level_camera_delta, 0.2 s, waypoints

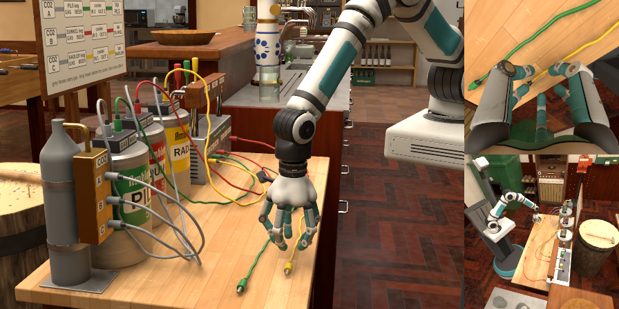R 128 496 1089, 0 100 0, 96 0 -27, 49, tips 0 -32 147, 31 -10 147, 19 26 146, -19 26 147, -31 -10 147. Base. Camera 547, 0 27 96, 100 0 0

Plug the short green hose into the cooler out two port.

R510490570504548500501t500500500i500500500m500500500r500500500l500500500 B500500500
